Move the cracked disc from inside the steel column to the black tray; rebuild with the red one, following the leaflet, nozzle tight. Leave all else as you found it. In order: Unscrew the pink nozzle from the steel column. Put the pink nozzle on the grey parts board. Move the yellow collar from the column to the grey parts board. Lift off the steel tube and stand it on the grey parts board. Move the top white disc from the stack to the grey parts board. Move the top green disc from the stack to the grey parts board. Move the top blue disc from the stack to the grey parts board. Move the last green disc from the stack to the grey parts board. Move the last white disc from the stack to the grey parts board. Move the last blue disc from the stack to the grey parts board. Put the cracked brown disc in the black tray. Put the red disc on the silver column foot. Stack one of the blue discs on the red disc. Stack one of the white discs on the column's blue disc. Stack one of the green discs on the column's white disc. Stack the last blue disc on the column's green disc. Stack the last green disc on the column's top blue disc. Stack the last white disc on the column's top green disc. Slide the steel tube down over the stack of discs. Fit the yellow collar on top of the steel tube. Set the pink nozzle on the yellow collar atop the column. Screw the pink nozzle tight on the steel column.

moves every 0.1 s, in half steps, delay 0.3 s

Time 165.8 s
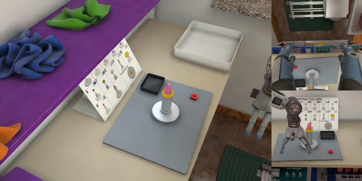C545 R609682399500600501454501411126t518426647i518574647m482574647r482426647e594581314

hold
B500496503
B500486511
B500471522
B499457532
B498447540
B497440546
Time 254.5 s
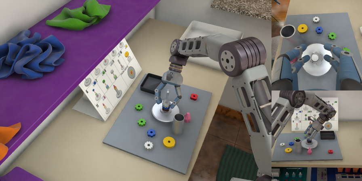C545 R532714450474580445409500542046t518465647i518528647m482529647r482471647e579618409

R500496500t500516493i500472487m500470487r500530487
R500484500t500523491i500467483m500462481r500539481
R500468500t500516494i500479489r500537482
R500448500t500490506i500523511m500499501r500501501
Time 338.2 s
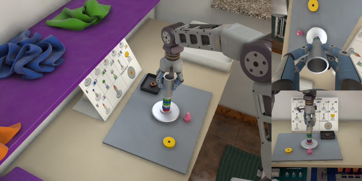C545 R533688454499600500400499507024t519481646i518521646m482522646r482479646e582595379

R500492500502532499500i501485495m501483494r501516494
R500490500502532499500i501485495m501483495r501516495
R499490498500532500500i501485495m501483495r501516495
R500492500500532500500i501485495m501483495r501516495
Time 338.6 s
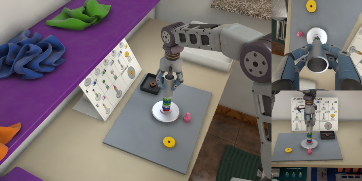C545 R534688454500600499401500517024t519481646i518521646m482523646r482479646e582595379

R500494500500520500500i501485495m501483494r501516494
Ri501485495m501483494r501516494
Ri501485495m501483494r501516494
Ri501485495m501483494r501516495
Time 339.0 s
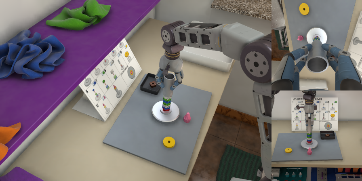C545 R533686454500600500408500539024t519481646i518521646m482523646r482479647e582595379

Ri501485495m501483494r502516495
Ri502485495m502483494r502516495
Ri502485496m502483494r502516495
R502500499i502485496m502483494r502516495
R502504499500498500500i502485495m502483494r502516494
R502506499500488500500i502485495m502483494r502516495
R500506500500476500500i502485495m502483494r502516495
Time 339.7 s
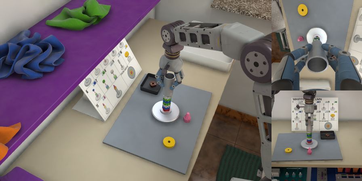C545 R533686454500600500409500542024t519481646i518521646m482523646r482479647e582595379

R500506500501468502500i502485495m502483494r502516495
R500506500501466502500t498511496i502485495m502483494r502516495
R500508500500468500500i502485495m502483494r502516495
R500510500499470498500i502485495m502483494r502516495
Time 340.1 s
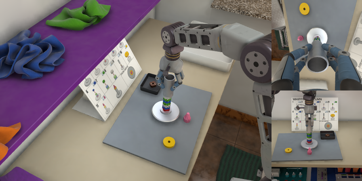C545 R534688453500600500406500534024t519481646i518521646m482523646r482479647e582595379

R500510500499480498500i502486495m502483494r502516494
Ri502486496m502483495r502516495
R500510497i502486496m502483494r502516495
Ri502486496m502483494r502516495
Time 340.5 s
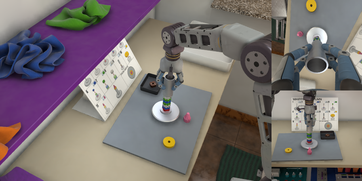C545 R534688454500600500401500511023t519481646i518521646m482522646r482479647e582595379

R500508497500502500500i502486496m502483494r502516495
R499502498500514500500i502486496m502483494r502516495
R500496500499526498500i502486496m502483494r502516495
R500492500499532498500i502486496m502483494r502516495
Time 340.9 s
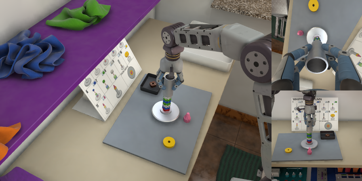C545 R534688454500600500400500508023t519481646i518520646m482522646r482478647e582595379

R500490500500532500500i502486495m502483494r502516494
R500490500500532500500i502486495m502483494r502516494
R500492500500532500500i502486495m502483494r502516494
R500496500500520500500i502486495m502483494r502516494
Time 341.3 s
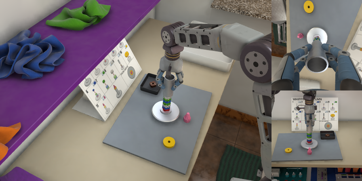C545 R534687454500600500403500525024t519481646i518521646m482522646r482479647e582595379

Ri502486496m502483494r502516495
Ri502486496m502483494r502516495
Ri502486496m502483494r502516495
Ri502486495m502483494r502516494
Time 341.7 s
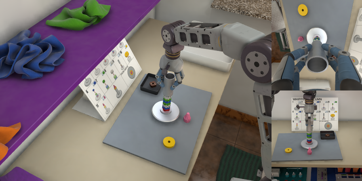C545 R534686454500600500409500542024t519481646i518521646m482523646r482479647e582595378

Ri502486495m502483494r502516494
Ri502486495m502483494r502516494
R500500500i502486495m502483494r502515495
R500502503500498500500i502486495m502483494r502515495
R500506503500488500500i502486495m502483494r502515495
R500506500500476500500i502486495m502483494r502515495
R500506500500468500500i502486495m502483494r502515495
R500506500501466502500i503486496m502483494r503515495
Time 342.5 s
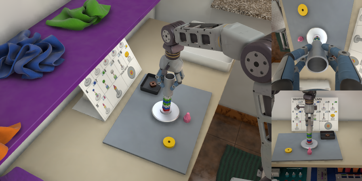C545 R534687454500600500409500541024t519481646i518521646m482523646r482479647e582595379

R500508500500468500500i503486496m502483494r503515495
R500510500500470500500i503486496m502483494r503515495
R500510500500480500500i503486496m503483494r503515495
Ri503486496m503483494r503515495
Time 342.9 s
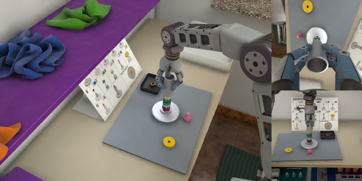C545 R534688454500600500402500522024t519481646i518521646m482522646r482479647e582595379

Ri503486496m503483494r503515495
Ri503486496m503483494r503515495
R502508499499502498500i503486496m503483494r503515495
R502502499499514498500i503486496m503483494r503515495
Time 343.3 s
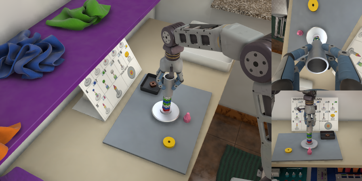C545 R533688454499600500400499507024t519481646i518521646m482523646r482479647e582595379

R500496500500526500500i503486496m503483494r503515495
R500492500502532499500i503486496m503483494r503515495
R500490500502532499500i503486496m503483494r503515495
R500490500500532500500i503486495m503483494r503515495
R500492500500532500500i503486495m503483494r503515495
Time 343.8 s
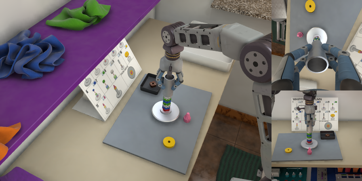C545 R534688454500600500402500520024t519481646i518521646m482523646r482479647e582595379

R500496500500520500500i503486495m503483494r503515495
Ri503486495m503483494r503515495
Ri503486495m503483494r503515495
Ri503486495m503483494r503515495
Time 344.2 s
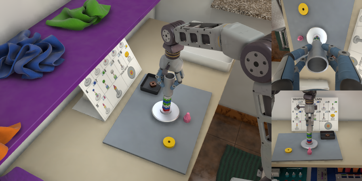C545 R534686454500600500409500541024t519481646i518521646m482523646r482479647e582595379

Ri503486495m503483494r503515495
Ri503486495m503483494r503515495
Ri503486495m503483494r503515495
R502500496i503486495m503483494r503515495
R505502493500498500500i503486495m503483494r503515495
R505504496500488500500i503486495m503483494r503515495
R502506499500476500500i503486495m503483494r503515495
R500506500500468500500i503486495m503483494r503515495
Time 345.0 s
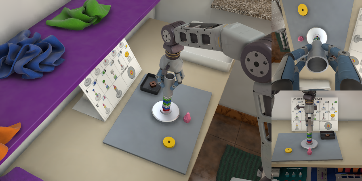C545 R534687453500600500409500542024t519481646i518521646m482523646r482479647e582595379

R500506500500466500500i503486495m503483494r503515495
R500508500500468500500i503486496m503483494r503515495
R500510500500470500500i503487496m503483494r503515495
R499510498500480500500i503487496m503483494r503515495
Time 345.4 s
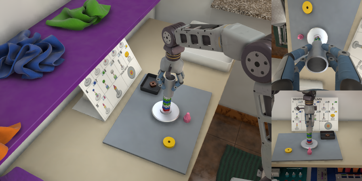C545 R534688453500600500403500525024t519481646i518521646m482522646r482479647e582595378

Ri503487496m503483494r503515495
Ri503487496m503484494r503516495
Ri503487496m503484494r503516495
R499508498499502498500i503487496m503484494r503516495
